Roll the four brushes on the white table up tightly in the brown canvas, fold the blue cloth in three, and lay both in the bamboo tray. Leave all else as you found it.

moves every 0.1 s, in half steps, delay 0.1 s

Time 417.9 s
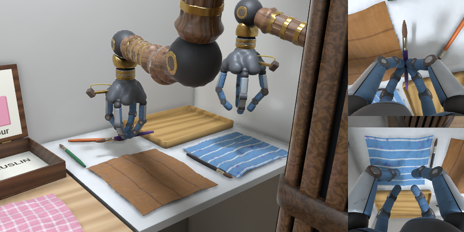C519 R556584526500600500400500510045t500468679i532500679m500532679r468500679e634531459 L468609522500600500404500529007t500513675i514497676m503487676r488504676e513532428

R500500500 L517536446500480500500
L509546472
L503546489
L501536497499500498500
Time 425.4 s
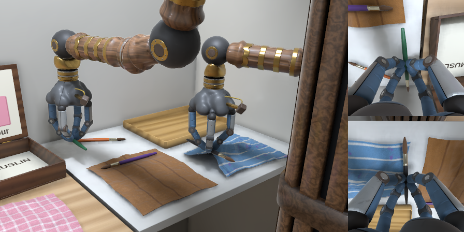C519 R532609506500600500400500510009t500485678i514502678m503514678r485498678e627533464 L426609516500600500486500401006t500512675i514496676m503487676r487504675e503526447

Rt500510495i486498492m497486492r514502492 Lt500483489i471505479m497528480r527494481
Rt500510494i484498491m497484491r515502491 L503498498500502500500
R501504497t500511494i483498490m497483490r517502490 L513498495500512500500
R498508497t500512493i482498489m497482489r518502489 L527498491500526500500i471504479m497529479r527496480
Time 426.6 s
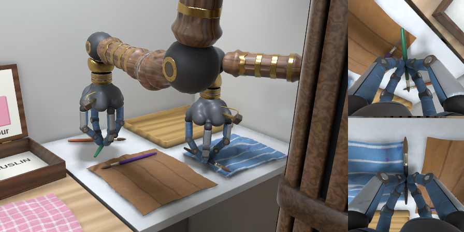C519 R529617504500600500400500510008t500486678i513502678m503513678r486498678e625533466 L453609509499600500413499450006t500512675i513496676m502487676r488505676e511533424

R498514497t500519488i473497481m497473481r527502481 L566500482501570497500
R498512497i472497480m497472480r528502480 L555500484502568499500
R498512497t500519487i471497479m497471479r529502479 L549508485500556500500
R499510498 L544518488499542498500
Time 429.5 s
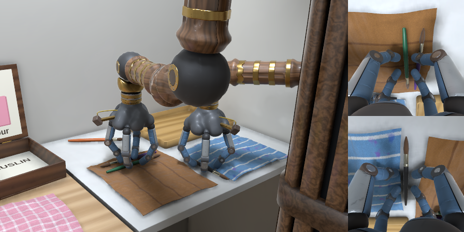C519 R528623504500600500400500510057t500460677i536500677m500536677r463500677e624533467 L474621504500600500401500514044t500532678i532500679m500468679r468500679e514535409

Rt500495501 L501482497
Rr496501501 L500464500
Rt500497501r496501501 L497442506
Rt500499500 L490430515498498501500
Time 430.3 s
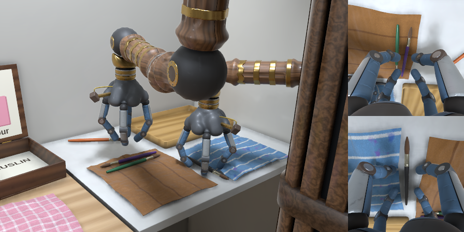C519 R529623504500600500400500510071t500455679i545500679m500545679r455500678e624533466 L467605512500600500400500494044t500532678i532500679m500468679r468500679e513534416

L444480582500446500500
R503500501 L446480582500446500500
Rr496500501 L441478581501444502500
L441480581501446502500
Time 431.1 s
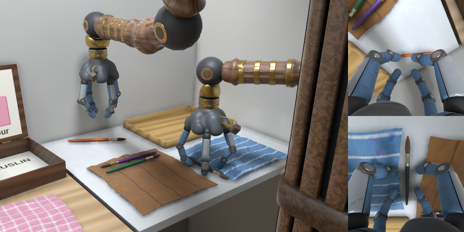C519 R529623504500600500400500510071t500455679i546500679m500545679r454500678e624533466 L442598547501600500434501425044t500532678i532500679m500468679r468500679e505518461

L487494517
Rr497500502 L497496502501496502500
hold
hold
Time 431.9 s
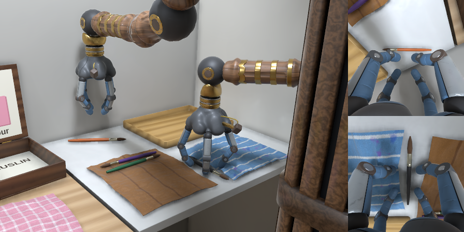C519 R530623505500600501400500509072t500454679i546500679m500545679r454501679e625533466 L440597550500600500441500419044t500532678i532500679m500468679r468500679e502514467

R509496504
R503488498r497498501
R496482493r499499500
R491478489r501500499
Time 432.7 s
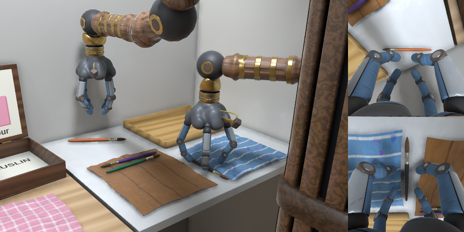C519 R529619504500600500400500510072t500454679i546500679m500545679r454500679e625533466 L440597550500600500441500419044t500532678i532500679m500468679r468500679e502514467

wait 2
R500500500t500505500i494500500m500495500r506500500 L501504497
Rt500511500i489500500m500489500r512500500 L501510497
R499502498t500512500i488500500m500488500r512500500 L501516497
Rt500512500i487500500m500488500r513500500 L500520500
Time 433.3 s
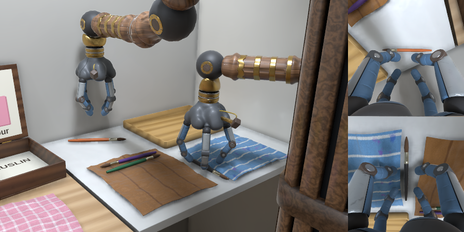C519 R529619504500600500400500510062t500459679i541500679m500541679r459500679e625533466 L440598550500600500441500419044t500532678i532500679m500468679r468500679e502514467

R501502497t500511500i488500500m500488500r512500500 L499524498
Rt500506497i490500496m500491496r510500496 L501526497501502502500
R501502497t500501500i498500500m500498500r503500500 L501526497
Rt500501500i497500499m500497499r503500499 L499526498
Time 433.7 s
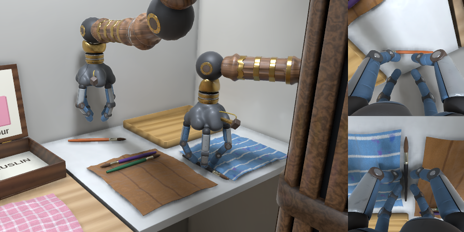C519 R528619504500600500400500510033t500474678i526500678m500526678r474500678e625533466 L439604550500600500440500420044t500532678i532500679m500468679r468500679e500514468

R499502498t500510496i485500493m500486494r515500493 L499528498
R499504498t500500501i499500501m500500501r501500501 L501528497
R499504498t500501499i498500499m500498499r503500499 L501528497
R499504498t500507497i490500495m500490495r510500495 L501526497500500500500e490486515
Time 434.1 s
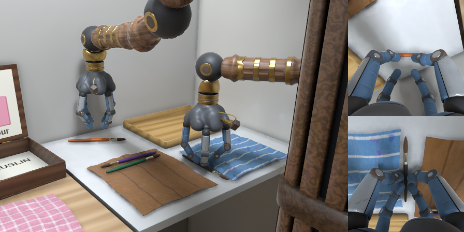C519 R528620504500600500400500510020t500479676i517500675m500519675r483500675e624533466 L439610550500600500440500420044t500532678i532500679m500468679r468500679e499513468

R501506497t500499501i505500502m500503502r495500502 L501524497
R501508497t500496503i508500504 L502522499
R500508496 L499522498
R500510496r490500505 L501520497
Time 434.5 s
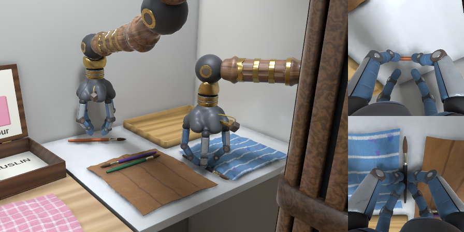C519 R528621503500600500400500510024t500477678i521500677m500521677r484500675e624533466 L439616550500600500440500420044t500532678i532500679m500468679r468500679e497510470

R497514495r488501506 L501516497
R496514493r486502507 L499514498
R497514490r485503508 L500514500
R497516490r483505509 L502512499
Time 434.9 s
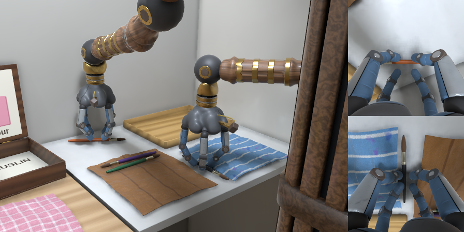C519 R527622503500600501400499510029t500475679i524500679m500524678r483497674e623533467 L439620550500600500440500420044t500532678i532500679m500468679r468500679e494509472

R497516490r482506509 L501510497
R498516489r481507510 L501510497
Rr480508511
Rt500501500r479509511 L499500498
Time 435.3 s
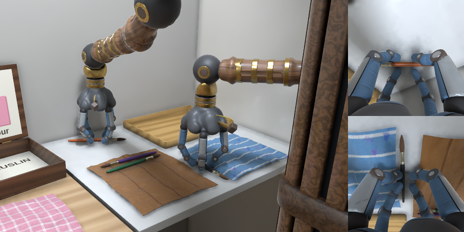C519 R526621503500600502400500510030t500474679i524500679m500524678r481495674e623533467 L439623550500600500440500420044t500532678i532500679m500468679r468500679e492508473

Rr478509511
Rt500502499r477510511
Rr476511511
Rt500503499r475512512
Rr473513512
Rr472514512 L498500497
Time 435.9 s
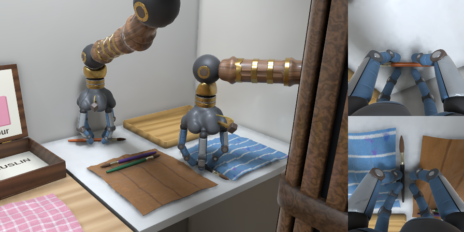C519 R526621502500600502400500510031t500474680i524500679m500524678r480495676e623533467 L439623550500600500440500420044t500532678i532500679m500468679r468500679e492507473

Rt500503498r471515511
Rt500503498r470516511
Rt500504498r469517511
Rr469518511
R498518497r469518511 L499498498t500496500i495500500m500505500r505500500
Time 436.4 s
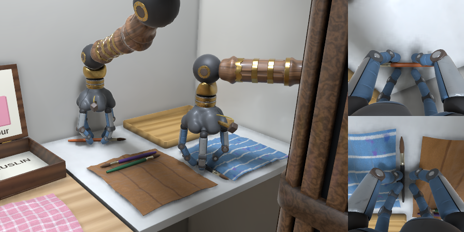C519 R527621502500600502400500510029t500475679i524500679m500524678r480496677e623533467 L439623550500600500440500420044t500532678i532500679m500468679r468500679e492507473

R498510497r468519510
R500508496t500499500r469511509 Lt500496500i495500500m500505500r505500500
R500510496t500498501r472509507 Lt500496500i495500500m500505500r505500500
R499510494t500498501r477505506 Lt500496500i495500500m500505500r505500500
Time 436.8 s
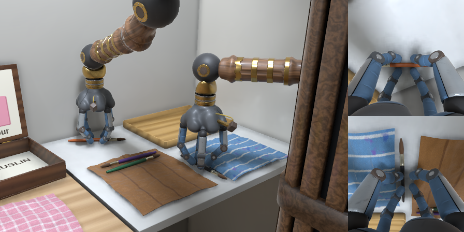C519 R526620502500600502400499510027t500478678i524500679m500524678r471511680e623533467 L438623550500600500440500420036t500528678i527500679m500472679r472500679e492507473

R497512490r482503505 Lt500496500i495500500m500505500r505500500
R494512490r488499504 Lt500496501i495500500m500506500r505500500
R494512490r495497503 Lt500496501i495500500m500506500r505500500
R497510490r505492500 Lt500495500i494500500m500506500r505500500
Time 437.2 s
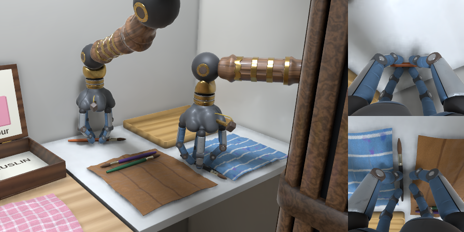C519 R524619501499600503401499510029t500476679i524500679m500524678r456514685e623533467 L439623550500600500440500420025t500523679i522500679m500478679r478500679e492508473

R497498495r519492494 Lt500499499i499500499m500501499r506500499
R501490497t500498501r522493492 Lt500494497i491500495m500509495r508500496
R503484501r517493493 Lt500485491i478499486m500522486r520500487
R507486505r507495497 Lt500477486i467499478m501532478r531501478
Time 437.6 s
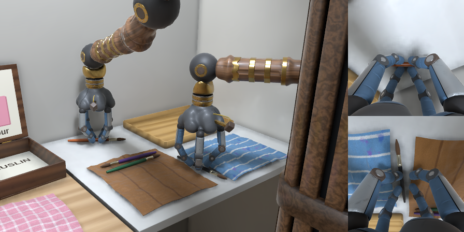C519 R524619500500600500400500510029t500476679i524500679m500524678r469505681e622534468 L438623550500600500440500420019t500520679i519501679m500481679r482500679e492508472

R513492506t500501500r501498500 Li473497483m503527482r526503482
R510498506 Lt500485490i475495482m504527481r527505481
R505500501 Li474493482m504528481
Lt500484490i474492481m504529479r529506479
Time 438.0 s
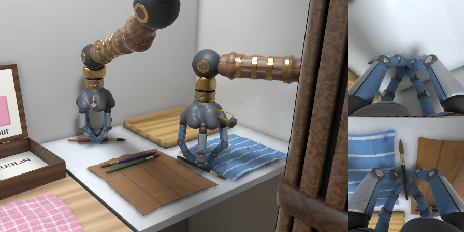C519 R526618501500600500400500510029t500476679i524500679m500524678r475500679e623533467 L439623550500600500440500420007t500513675i513504676m498486676r486497676e492508472

Rt500499500 Li473492480
hold
Li473491480m505529479r529507479
hold
L503498498t500483488i472496479m502529478r529503479
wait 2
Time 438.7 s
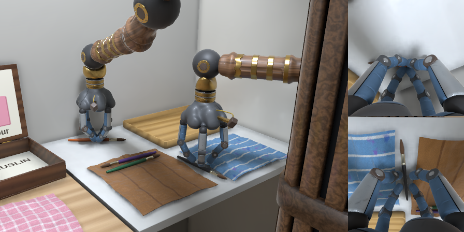C519 R526618501500600500400500510030t500475679i524500679m500524678r475500679e623533467 L439623550500600500440500420006t500513675i513504676m498487676r486496676e492508472

hold
R501504502500494500500t500497500i503500500m500504500r497500500 L502490496
R502508503500490500500 L502478496
R502510503500488500500t500498500 L502466499
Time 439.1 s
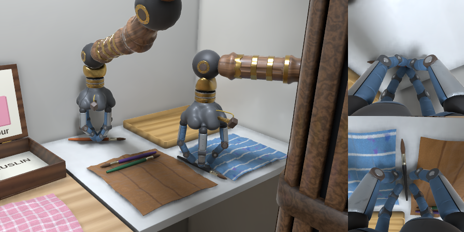C519 R526618502500600500400500507033t500473679i526500679m500526678r474500679e623533467 L439622550500600500440500420006t500512675i512505676m498487676r486496676e493509472

R501512502500490500500 L503458501
R501514502 L501458497
R502514499 L501460497
R501514497 L502466499
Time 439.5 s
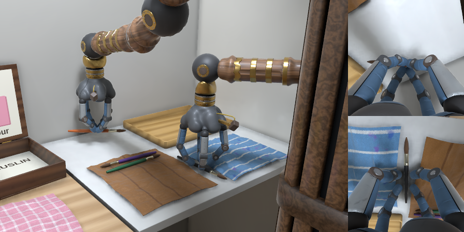C519 R526621503500600500400500501036t500472679i527500679m500528678r472500679e623534468 L439614550500600500440500420006t500512675i512505676m498487676r486496676e497512469

R501514497 L502474496
L501486497
hold
hold
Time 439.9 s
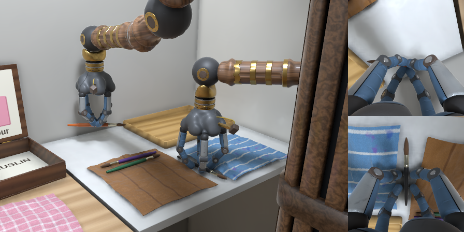C519 R526623503500600500400500501036t500472679i527500679m500528678r472500679e623534468 L439609550500600500440500420006t500512675i512505676m498487676r486496676e499513468

L502498499
hold
hold
Rt500505500i496500500m500496500r505500500 L509498488500498500500
L520498474500494500500t500484489m502529479
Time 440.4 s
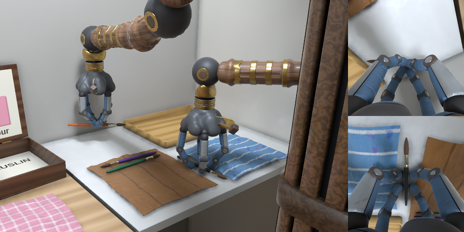C519 R526623503500600500400500501036t500473679i527500679m500528678r473500679e623534468 L439609550500600500440500420006t500512675i513505676m498487676r486496676e499513468

Rt500505500i495500500m500496500r505500500 L531500458500488500500
R501502497t500505500i495500500m500495500r505500500 L540500446500486500500e543540447
Rt500505500i495500500r505500500 L549500437500482500500e546542436
Rt500505500i495500500m500495500r505500500 L553500432500480500500
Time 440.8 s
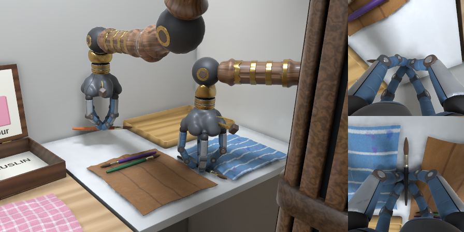C519 R526623503500600500400500501023t500479679i522500679m500523679r479500679e623534468 L447609541500600500447500415006t500512675i513505676m498487676r487496676e506520459

Rt500499500i501500500m500495500r502500500 L556500430499480498500
Rt500505498i493500497m500494497r507500497 L556502430499480498500
Rt500514492i480500488m499482489r520500488 L555502431499480498500
Rt500523486i468499479m499471480r531501479 L554500429499480498500
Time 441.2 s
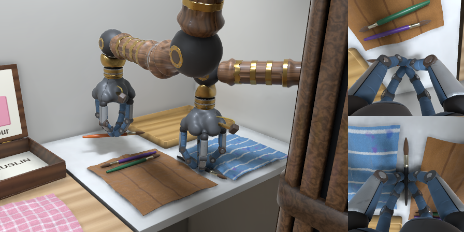C519 R526623503500600500400500501018t500481679i519501679m501519678r482499679e622534468 L459609526499600500461500408005t500512675i513505676m498487676r487496676e514529440

Rt500523485i470497479m498472480r529502479 L555500428499480498500
Rt500516490i476495485m496477485r521504486 L556502430499480498500
Rt500515490i475496483m497475483r523503483 L555502431499476498500
R502500499t500516490i474496482r524503483 L552504435501474497500
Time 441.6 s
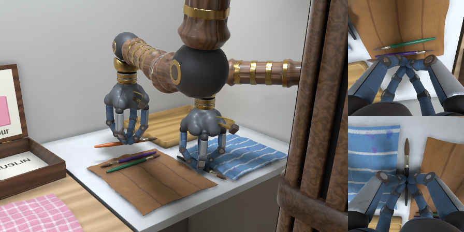C519 R526623503500600500400500501008t500488676i514504676m503515676r488497676e622534468 L470609511499600500475500403005t500512675i513506676m499487676r487496676e514534419

R502490499t500516489i473496481m497474481r525503481 L543518447501482497500
R503478501t500517489i472496480m497473481r526503481 L533532457
R504468502t500517488i471496479m497472480r527503480 L522540473
R504462502 L511540487
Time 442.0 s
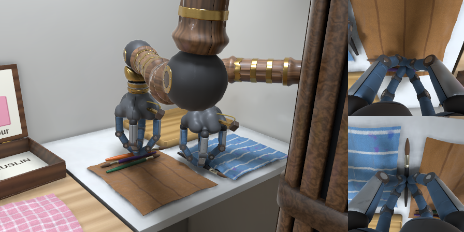C519 R526620503500600500400500501007t500488675i514504676m503515676r488497675e623534468 L479614501499600500486500401005t500512675i513506676m499487676r487496676e512535403

R504464500 L505536497
R504472500 L503528498
R503484501 L502514499
L502504499
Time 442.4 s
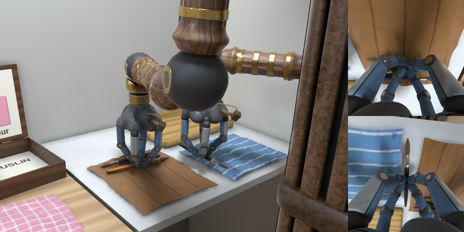C519 R527613503500600500400500501007t500488675i514504676m503515676r488497675e624533467 L480621500500600500486500401005t500512675i513506676m499487676r487495676e511535402

hold
hold
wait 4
Lt500487491i476496482m501524482r524504482
R502498499 Lt500500498i492496493m501508493r508504493
